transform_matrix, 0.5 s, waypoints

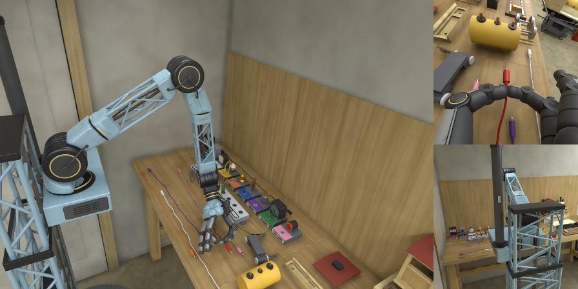R 562 -271 74, -6 -77 -64, -99 -6 16, 0, tips 0 -9 159, 30 98 175, 0 10 161, -30 96 176. Base. Camera 112 -981 973, 42 77 -47, 89 -46 5
matrix: 0.160 -0.985 -0.058 0.562 -0.636 -0.058 -0.770 -0.271 0.755 0.160 -0.636 0.074; gripper: 0.000; thumb: 0.000 -0.009 0.159; index: 0.030 0.098 0.175; middle: 0.000 0.010 0.161; ring: -0.030 0.096 0.176
base: 0.000 0.000 0.000

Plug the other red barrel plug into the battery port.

matrix: 0.160 -0.985 -0.058 0.556 -0.635 -0.058 -0.770 -0.228 0.756 0.160 -0.635 0.105; thumb: 0.000 0.004 0.150; index: 0.030 0.095 0.177; middle: 0.000 -0.010 0.148; ring: -0.030 0.094 0.177
